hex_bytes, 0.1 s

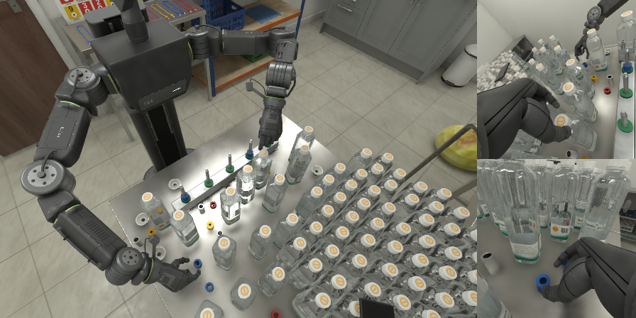R -120 774 138, 38 81 45, 76 0 -65, 22, tips 13 15 104, 12 63 106, 6 37 62, -9 34 55, -18 33 50. L 84 574 467, -14 99 1, 4 0 100, 21, tips 13 -16 105, 13 -63 106, 5 -36 62, -8 -34 55, -18 -33 50. Base. Camera 823, 2 82 57, 100 -3 0

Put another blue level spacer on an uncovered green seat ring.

7E8800861800800800B9B800800800800800800800800800800800800800800800800800800800800800BC5800800800800800800800800800800800800800800800800800800
